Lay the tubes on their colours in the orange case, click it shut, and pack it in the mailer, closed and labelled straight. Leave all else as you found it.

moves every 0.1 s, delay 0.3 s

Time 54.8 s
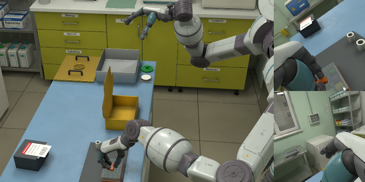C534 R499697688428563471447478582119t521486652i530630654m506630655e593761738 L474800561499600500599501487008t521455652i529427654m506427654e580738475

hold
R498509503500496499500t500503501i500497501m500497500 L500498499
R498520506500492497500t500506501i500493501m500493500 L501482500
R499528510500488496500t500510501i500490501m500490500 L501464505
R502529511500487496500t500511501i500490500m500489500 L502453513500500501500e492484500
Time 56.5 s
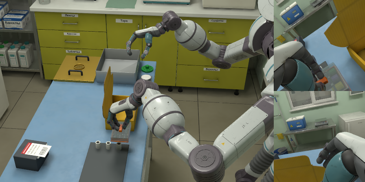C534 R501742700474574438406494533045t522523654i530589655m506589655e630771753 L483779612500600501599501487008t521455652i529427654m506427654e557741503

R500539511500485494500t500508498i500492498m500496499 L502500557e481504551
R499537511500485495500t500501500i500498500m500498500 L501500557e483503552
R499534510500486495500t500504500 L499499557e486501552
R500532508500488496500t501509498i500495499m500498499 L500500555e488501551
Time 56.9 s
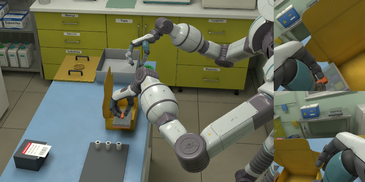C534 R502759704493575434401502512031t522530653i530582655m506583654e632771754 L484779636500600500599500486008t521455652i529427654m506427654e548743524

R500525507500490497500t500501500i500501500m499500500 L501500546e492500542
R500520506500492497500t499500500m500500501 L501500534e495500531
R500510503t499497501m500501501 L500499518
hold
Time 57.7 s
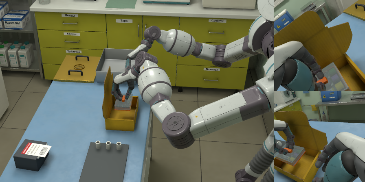C534 R502774709513574434401509490025t521535653i530581655m506581655e628770753 L484779662500600500599500487008t521455652i529427654m506427654e542743548

hold
R500501500 L500500500
hold
hold
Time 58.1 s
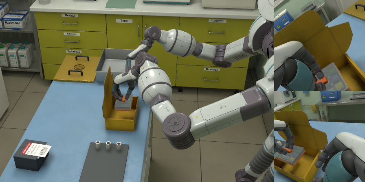C534 R502775709513574434401509490025t521535653i530581655m506581655e628770753 L484779662500600500599500486008t521455652i529427654m506427654e542743548

hold
R498504497 L500513500
R497508493 L500527500
R496512491 L501539500
R496511491 L500538500e507515500
R497509492 L500533500e506511500
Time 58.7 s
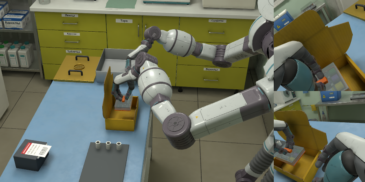C534 R502776708513574434401509490025t521535653i530581655m506581655e628771752 L484784662500600500599500486008t521455652i529427654m506427654e544746548

R498508493 L500526500e505509500
R498507494 L501518500
R498508495 L501513500
R498505497 L500507500
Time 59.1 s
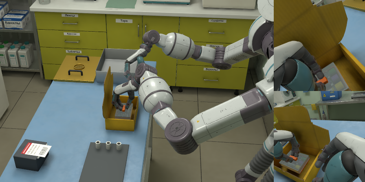C534 R500780704513574434401509490025t521535653i530581655m506581655e627773750 L484798662500600500599500486008t521455652i529427654m506427654e546751548

hold
hold
hold
R500503495 Lt501489497i500507498m500504499
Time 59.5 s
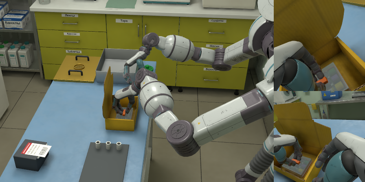C534 R500782703513574434401509490025t521535653i530581655m506581655e627774749 L484801662500600500599500486008t521455652i529427654m506427654e547753548

R500505490 L500500500t500501500i500501500m500501500
R500506487 Li500499500m500499500
R500505487
R500506488 Lt500500499i500499500m500499500
R500507490 L500497500i500499500m500498500
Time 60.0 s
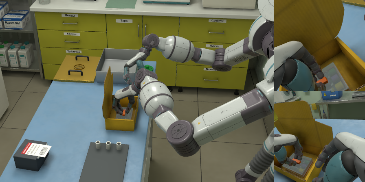C534 R500784701513574434401509490025t521535653i530581655m506581655e627775748 L484801662500600500599500486010t521457653i529426654m505426655e547753548

R500508491 L501484500500499500500t500503500i500496500m500496500
R500508492 L502467500t500504500
R500509492 L504452500500498501500m500497500e490480500
R500509493 L506446499500498502500t500503501e488476500
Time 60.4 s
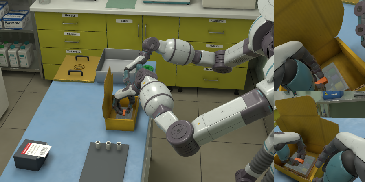C534 R500786696513574434401509490025t521535653i530581655m506581655e627777746 L484801662500600500599500486013t521458652i529424654m505424655e547752548

R500508495 L503442500500498506500i501500500e488476499
R500507498 L499442500500499510500e490477499
R500506500 L497442500501499513500e491477498
R500505501 L495442501501500514500e491475497
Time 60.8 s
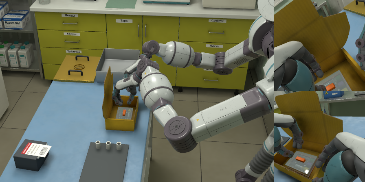C534 R500790693513574434401509490025t521535653i530581655m506581655e627779745 L486778662495600501599505489021t521463653i529421654m505421654e543744548

R500505500 L492444501501500514500e491476499
R500505500 L487446502501500514500e491476500
R500503500 L474455503501500513500e493478502
R500504500 L462467504501500510500e494481505
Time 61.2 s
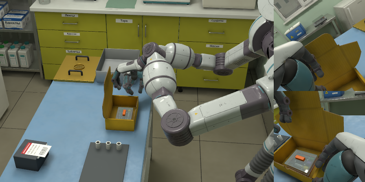C534 R500792693513574434401509490025t521535653i530581655m506581655e628779744 L483757662479598502597522490021t521463653i530421654m505421654e539734547

R499503500 L460479504501500507500e495487506
R499504500 L467488503501500505500e497492505
R500503500 L481496502
L493498501500500502500
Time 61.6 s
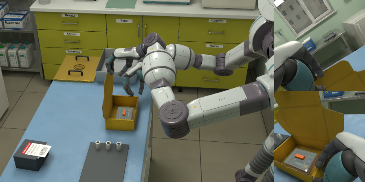C534 R500794693513574434401509490025t521535653i530580654m506581655e628780744 L469739664462593504592538491021t521463653i530421654m505421654e536726549

hold
Ri500502501
L499501500t500498500m500502500
R500503500 L499508500t500495500i500504500m500505500
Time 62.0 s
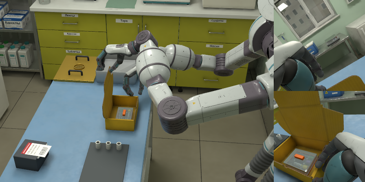C534 R500794693513574434401508490025t521535653i530580654m506581655e628780744 L465738664460591504591540491021t521463653i530421654m505421654e536725550

R500504500i499503500 L500515500t500495500
L500520500t500495500i500504500m500505500
R500505500 L499519500t500496500i500504500m500505500
L499518500t500496500i500504500m500505500e502507498
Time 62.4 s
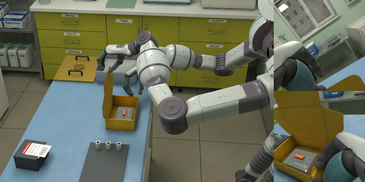C534 R500794693512574434401508490025t521535653i530580654m506581655e628780744 L465741664460591504591541491014t521459653i530424654m505425655e537727549

Ri499504501 L499515500t500496500i500504500m500505500e502505498
L499509500t500495500i500504500m500505500e501503498
Lt500498500i500504500m500505500
Ri500504502 Lt500501500i500505500m500500499
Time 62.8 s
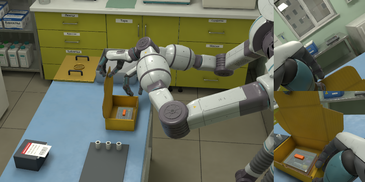C534 R499794693512574434401508490025t521535653i530580654m506581655e629780744 L465748664460591504591541491004t521454653i530428654m505430655e538730549

L500501500500499501500t500497499i500501499m501503498
R500504499 L502501500501499504500t501491497i500503498m501504498
L505502500501500508500t501485495i500506497m501506498
Ri499505501 L507503499501500513500t502484495i500508497m500507497
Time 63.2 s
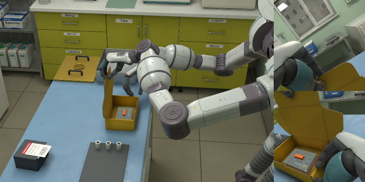C534 R500794693512574434401508490025t521535653i530580655m506581655e629780744 L465748664459591504591541491002t521454654i530432655m505431655e538731549

L510504499502500517500t502486495
Ri499506501 L512505499502500518500e506513490
L514507499502500518500e506513491
L514510498502500518500i499508497e507515493
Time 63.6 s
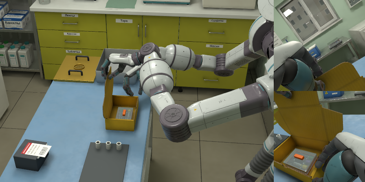C534 R500794693512574434401508490025t521535653i530580655m506581655e629780744 L467749664445583505583556492000t521451653i530431654m505432655e540735546

L514514498502500519500e509519494
Ri500505501 L512519499502499519500e509520497
Ri500505501 L509523499502499518500
L503527500501500517500t501491498i499511497m501510496
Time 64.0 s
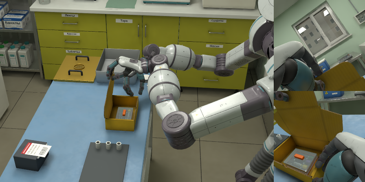C534 R500794693512574434401508490026t521535653i529581655m506581655e629780744 L473750663425566508566575494000t521450652i530430654m505431655e542741542

L498531500501500516500t501491497i499511496m501510496
L493533501501500516500e507518507
Ri501504500 L491530501501499515500e506515510
L490523501501499513500t502489496i500509497m501509496e505511510
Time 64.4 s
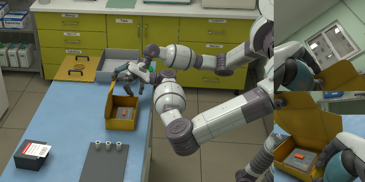C534 R500794693512574434401508490026t521535653i529582655m506581655e629780744 L476755663413548509548588495000t521446651i530428655m505428656e546749542

L492518501501500510500e504509509
L494513500
hold
Ri499504502
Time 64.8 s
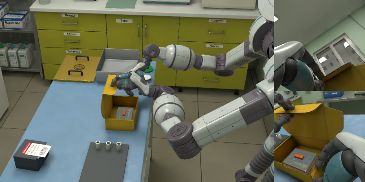C534 R500794693512574434401508490026t521535653i530581654m506581655e629780744 L473764663404527509526596497001t521450652i530429655m505428656e548753546

L497506500500500498500
L498505500t501490497i500507498m501508498
L501500500500500494500t500497499i500502499m500503499
L503493500500500489500t500501500i500499500m500499500
L504487500499500486500
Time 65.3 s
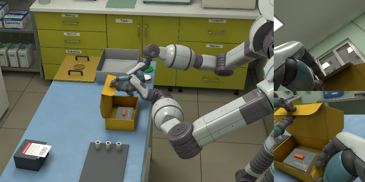C534 R500794693512574434401508490026t521535653i530581655m506581655e629780744 L473765663404525509524597497002t522450653i530428655m506427657e548754546

L505484499499500485500t500501500i500499500m500499500e495488491
L505483499499500485500m500499500e494486493
R500502499 L505484500499500486500t500503500i500497500m500497500
R499491499 L505486500498500487500t500508500i500494500m500493499
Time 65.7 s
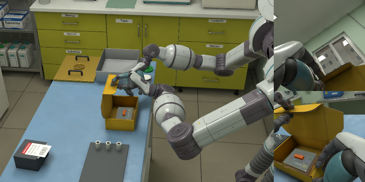C534 R500794693512574434401508490025t521535653i530581655m506581655e629780744 L476760663410542509542591496005t521451653i530427655m505426657e547751543

R498477500501502499500 L507486499499500488500t500512500i500491499m500492498
R492466505501505500500i500501500 L515483496500500488500i500494500m500495499
R486466510502509500500i500497499 L522481491501500487500t500507501i500497500m500498499e498491491
R480468513502512500500i500496499 L516486479506500484500e502494479
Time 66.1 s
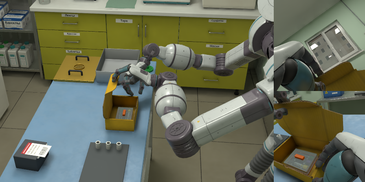C534 R499788693511574434401509492028t521535653i529585656m506581655e627779745 L479754663419557508557582495021t521460653i530420654m505419655e545747541

R477470515503514500500 L502493467512500480500i500501500m500501500e508499466
R476472515503515500500 L492501458516500477500e514503457
R475472514503515501500 L489502456517500477500e516503455
R476471515503515501500 L486503456517499477500e517501456
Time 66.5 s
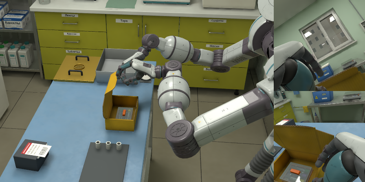C534 R491776698502576435401508507026t521535653i529582655m506581655e622774747 L484750656432572513573569501027t521465653i530418655m505418655e546745533

R477472515503515501500 L484507459517499477500e517501459
R476472515503515501500 L477510462517499478500e516500463
R475476512503514500500 L471515465517500478500e515500469
R480492503503509500500 L465519469517500478500e513501478
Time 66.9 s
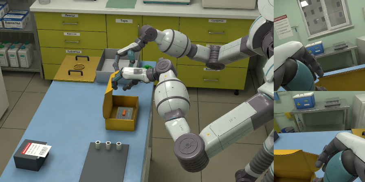C534 R481764705488578439404507528026t521535653i529581655m506581655e616770747 L480751639458585533591540515026t521465654i530419655m505419655e553746516

R487507493502505500500 L463519473516499480500e509500486
R495513492 L469518480513499484500
L478513487509500489500
L489506494504500495500
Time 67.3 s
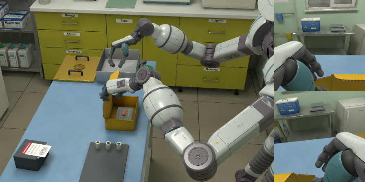C534 R472760706480580444409506541026t521535653i529581655m506581655e609767745 L466759626486583554598503521026t521465654i530419655m505419655e558746506

hold
hold
L501501500500500500500
L500501500
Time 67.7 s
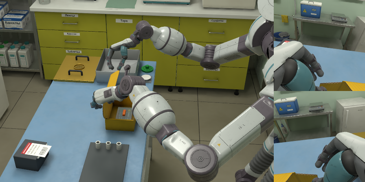C534 R472761706479580444409506542026t521535653i529581655m506581655e609768745 L463761623492580559598494521026t521465654i530419655m505419655e558746505

hold
R500501500
R500501500
hold
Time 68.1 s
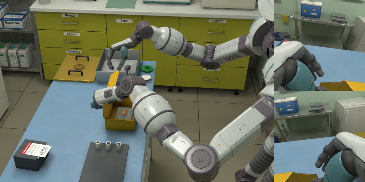C534 R472761706480581444409506542026t521535653i529581655m506581655e609768745 L463761623492580559598494521026t521465654i530419655m505419655e558746505

R500501499
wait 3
R497507495t500503500i500496500m500496500 L499507506t500495500i500504500m500505500
R495514489499499499500t500504500i500494500m500494500 L497514511t500494500i500506500m500506500
R493519486t500504500i500494500 L496519514500501499500t500494500i500506500m500506500
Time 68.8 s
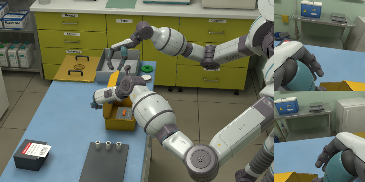C534 R472761705479581444409506542026t521535653i529581655m506581655e609768745 L463761623492580559598494521026t521465654i530419655m505419655e558746505

R493517486500500499500t500504500i500494499m500494499 L495518513500501499500t500494500i500506500m500506500
R494516487500500499500t500504501i500494500m500497500 L497516513t500495500i500506500m500501500
R495514489t500504500i500495500m500500499 L498515511t500495500i500506500
R497509494t500505500i500495500m500502500 L499508506500500500500t500495499i500507499
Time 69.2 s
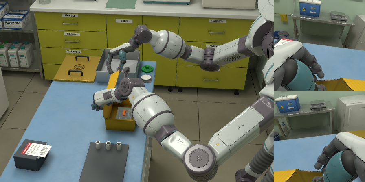C534 R470768700481581444409507541013t522540653i529574654m506574654e607771741 L461768629493580559598493520011t521458654i530426655m505426655e557749510

R499503497t500506500i500494500 Lt500494500i500507500
Rt500505500i500494500 L500500500t500495500i500505500
Rt500505500 Lt500499499i500501499m501502499
Rt500502499i500498499 Lt501494497i500504497m501504498
